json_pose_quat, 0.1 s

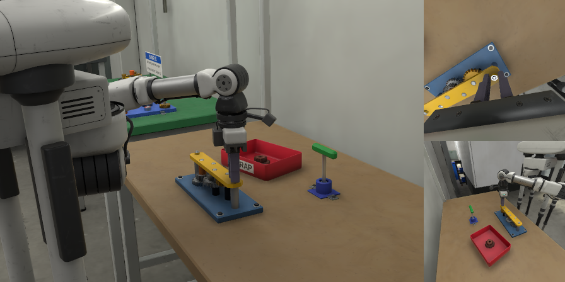R 583 12 919, -1 0 -100, -53 -85 0, 19. Base. Camera -105 -815 1340, 58 76 -30, 79 -62 -5
{"arm": {"position": [0.583, 0.012, 0.919], "rotation": [0.001, 0.961, -0.277, -0.002], "gripper": 0.019}, "base": [0.000, 0.000, 0.000]}

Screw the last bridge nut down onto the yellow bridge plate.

{"arm": {"rotation": [0.002, 0.973, -0.233, -0.002], "gripper": 0.027}}
